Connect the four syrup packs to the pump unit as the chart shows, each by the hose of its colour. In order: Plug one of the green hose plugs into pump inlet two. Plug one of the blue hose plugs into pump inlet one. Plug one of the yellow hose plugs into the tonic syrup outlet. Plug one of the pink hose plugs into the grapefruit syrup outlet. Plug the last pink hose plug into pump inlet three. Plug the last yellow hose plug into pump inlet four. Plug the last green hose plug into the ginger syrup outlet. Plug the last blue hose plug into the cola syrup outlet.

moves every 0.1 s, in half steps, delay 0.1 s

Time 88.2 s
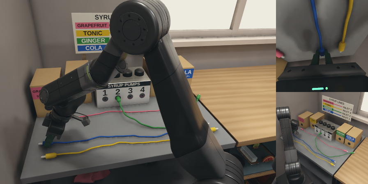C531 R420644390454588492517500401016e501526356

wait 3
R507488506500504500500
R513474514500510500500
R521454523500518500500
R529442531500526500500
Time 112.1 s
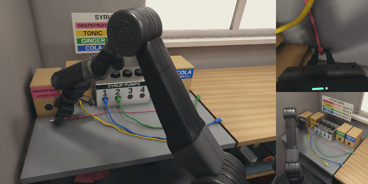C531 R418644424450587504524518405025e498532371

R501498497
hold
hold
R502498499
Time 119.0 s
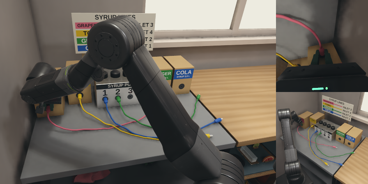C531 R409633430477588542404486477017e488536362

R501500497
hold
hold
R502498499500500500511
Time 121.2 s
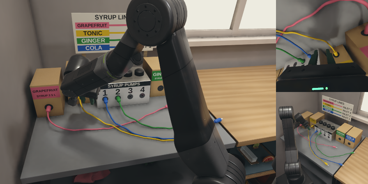C531 R456627437501588548402491519028e512521360

R609500524498530496500
R607500524498530496500
R608500526498528496500
R608500526498528496500
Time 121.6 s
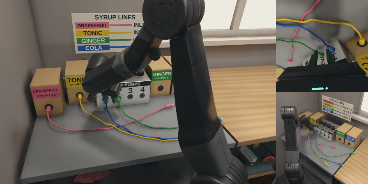C531 R480627443513588545408493539028e520518362

R608500526498530496500
R606500527498530496500
R608500526498528496500
R607500524498528496500
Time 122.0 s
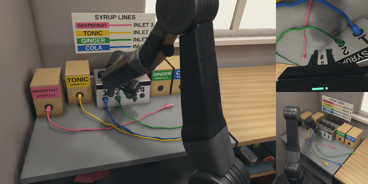C531 R503627449524588540419496558028e527517366

R605500525498530496500
R604504526498530496500
R602510527499528498500
R595520526499524498500
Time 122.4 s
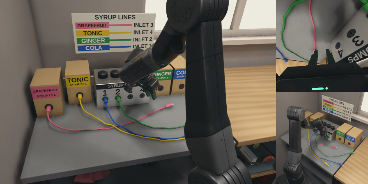C531 R526628454534589532433498575028e532518371

R583526524499522498500
R561524519499518498500
R538518511499510498500
R517510503501504497500
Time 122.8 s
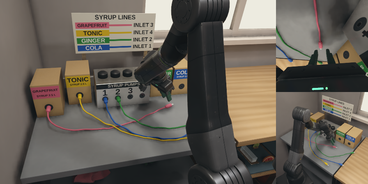C531 R542633459539589526445500584028e535520379

hold
R501498497
R501498497500500500500
hold
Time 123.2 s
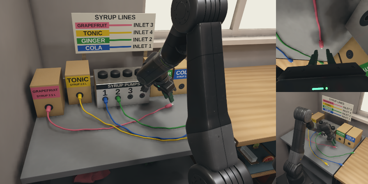C531 R543634459540588525446500584028e535520379

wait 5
R499498498
hold
hold
hold
R502506499
R502518499
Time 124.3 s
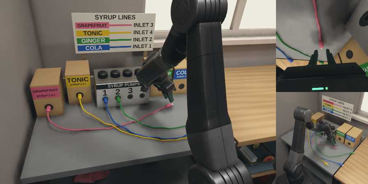C531 R543635459540588525446500584028e534521380

R503532497
R503540497
R502536499500502500500
R502524499
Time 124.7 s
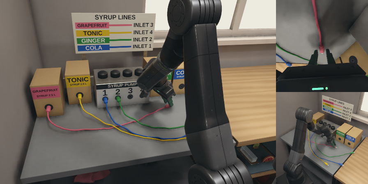C531 R543642459540588525447500585028e533524384

R501510497
R501502497
hold
R501498497501500502472
hold
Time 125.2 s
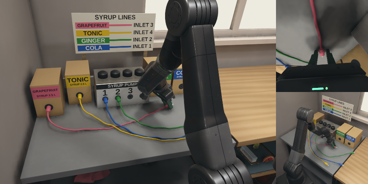C531 R543644459540588525447500585028e532524385

hold
R500498500
hold
hold
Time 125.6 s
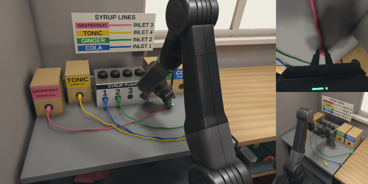C531 R543644459540588525447500585017e532524385

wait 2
R495488498500494500500
R487474495500488500500
R474456492500478500500
R463448490500468500500
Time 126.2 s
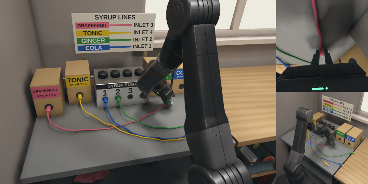C531 R541640459538588527442500581017e533521380

R456456489500464500500
R455470487500462500500
R454482485500462500500
R454490485498462501500
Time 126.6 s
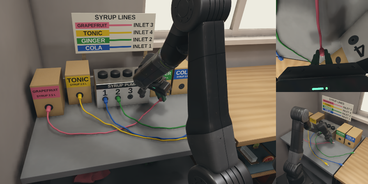C531 R531632457529588537422500562016e534517371

R454492485498462501500
R453492484501460502500
R453492484501460502500
R453492484500462500500
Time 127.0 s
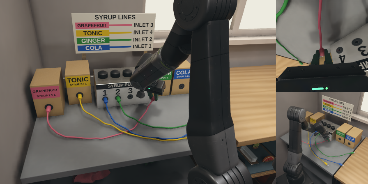C531 R521630454517588544407500537016e535515366

R452492486500462500500
R451492484498462501500
R453496484498460501500
R452502486500460500500
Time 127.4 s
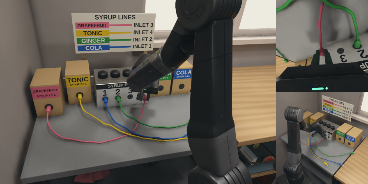C531 R510629451504589546400500508016e534514362

R454512490501462502500
R456522495501466502500
R466520498500474500500
R479514498500484500500
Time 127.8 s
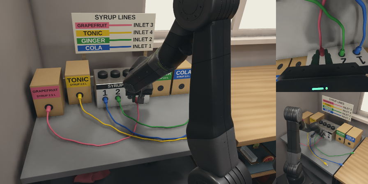C531 R500632449491588546402500481016e532515364

R490506498
R499502498498498501500
hold
hold
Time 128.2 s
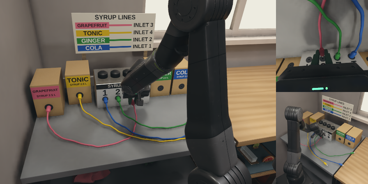C531 R498634449489589545403500476016e531516365

hold
hold
hold
hold
hold
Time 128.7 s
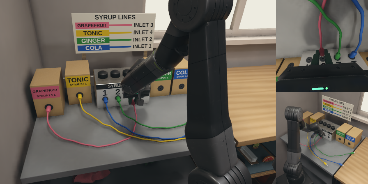C531 R498634449489589545403500476016e531516365

R498500510
R495500518502500499500
R496500520
R498498514
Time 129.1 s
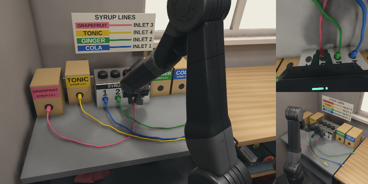C531 R497634452489588545403500476016e530517367

R498498514
R498498514
R498498516
R497498517
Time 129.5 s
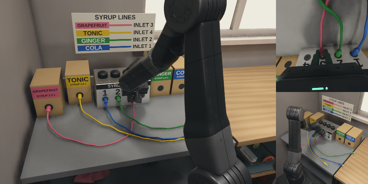C531 R497634455489588545403500476016e529518369

R495498522
R495498522
R496498520
hold
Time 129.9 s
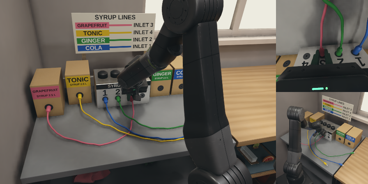C531 R496634457490589545403501476016e528519371

hold
R499500503
R500500496
R502498495
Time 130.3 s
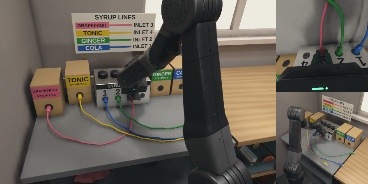C531 R496634458490589545403501476016e528518370

hold
hold
R503498497500498500512
hold
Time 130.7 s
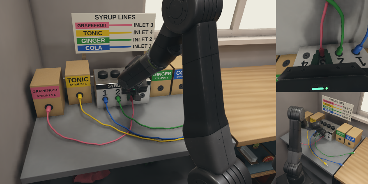C531 R496634458489588546403500476016e528518370

hold
hold
R500498496
hold
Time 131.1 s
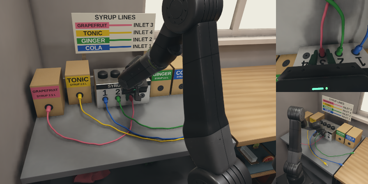C531 R496634457489588546403500476028e528518370

hold
hold
R504488494
R508476488501502502500
R516468477501508502500
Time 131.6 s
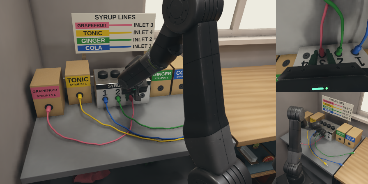C531 R496632456489588546403500476028e530517368

R528466470500514500500
R542474466500524500500
R554488463500532500500
R560498462500534500500
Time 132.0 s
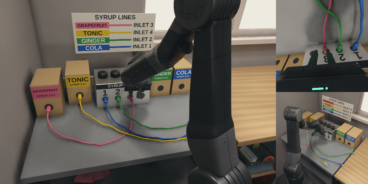C531 R503627450495588547401500489028e535513360

R562500461500536500500
R562500461500538500500
R562500461500538500500
R562500463500538500500
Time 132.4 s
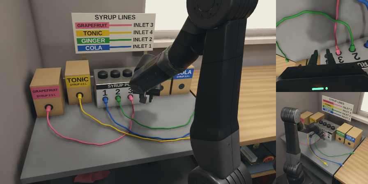C531 R516627442508588547401500517028e540511354

R562500461499538498500
R562500461499536498500
R561500460500536500500
R561500460500538500500
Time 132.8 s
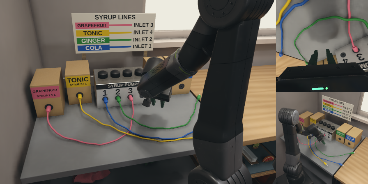C531 R529627433520588543410500543028e544510349

R561500460500538500500
R561502460500538500500
R561500460499538498500
R561500460499538498500
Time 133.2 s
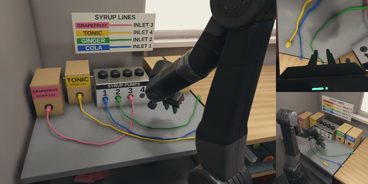C531 R543627424532588535426500567028e548509345

R561500460500536500500
R560502458500536500500
R560502458500538500500
R558508459499538498500
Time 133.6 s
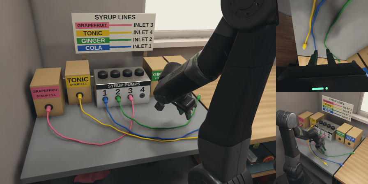C531 R556627416540588525447499585028e551509341

R557516461499538498500
R555524462500536500500
R552528464500532500500
R538522472499524498500
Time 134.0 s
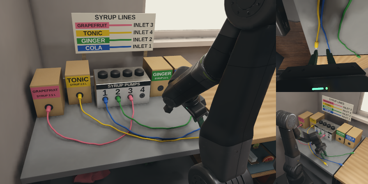C531 R568631407545588513473499596028e551509343

R522514481499516498500
R511506491
hold
hold
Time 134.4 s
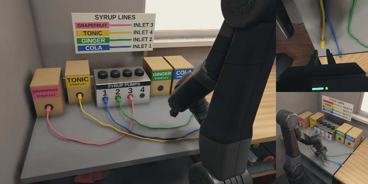C531 R573634403547588508482500598028e551509345

hold
hold
hold
R499500503
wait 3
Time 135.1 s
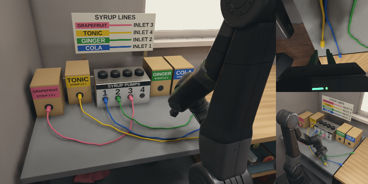C531 R572634404547588508482500598028e551509346

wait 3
R500506500501504502500
R499514503501508502500
R500524504498510501500
R500530504498510501500
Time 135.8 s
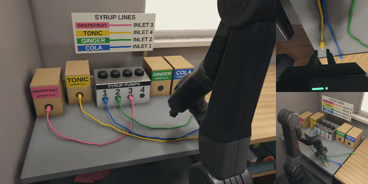C531 R572637404547588506487500599028e549510350

R499532503500508500500
R498530501
R500522500501502502500
R500514500
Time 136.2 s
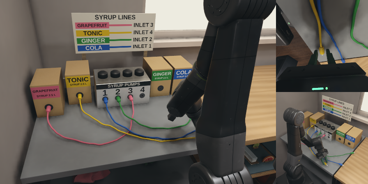C531 R572643405546588504491500600028e547512359

hold
hold
hold
R502500499500500500472
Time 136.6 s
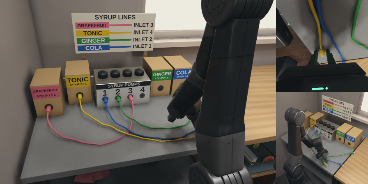C531 R572644405546589504491500600028e546512360

hold
hold
hold
hold
hold
